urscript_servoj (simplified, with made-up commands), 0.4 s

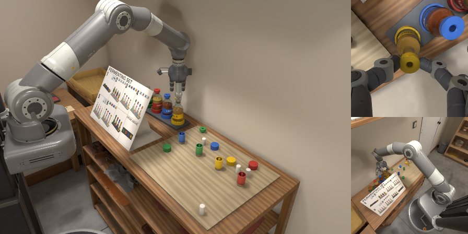R joints -13 51 13 71 -29 68 -58, 698 253 168, 2 3 -100, 40 92 4, 24, tips 0 -25 175, 30 97 176, 0 23 177, -30 98 176. Torso joints 810. Base. Camera 140 -897 796, 37 78 -50, 91 -42 1
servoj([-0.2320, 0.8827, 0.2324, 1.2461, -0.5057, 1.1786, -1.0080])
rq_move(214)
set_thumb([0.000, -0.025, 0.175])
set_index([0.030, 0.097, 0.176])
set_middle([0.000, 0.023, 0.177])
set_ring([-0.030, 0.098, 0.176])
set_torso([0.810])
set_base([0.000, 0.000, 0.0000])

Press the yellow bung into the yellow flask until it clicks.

servoj([-0.2309, 0.8953, 0.2317, 1.2525, -0.5017, 1.1546, -0.9995])
rq_move(239)
set_thumb([0.000, 0.000, 0.164])
set_middle([0.000, -0.016, 0.156])
set_base([0.000, 0.000, -0.0004])
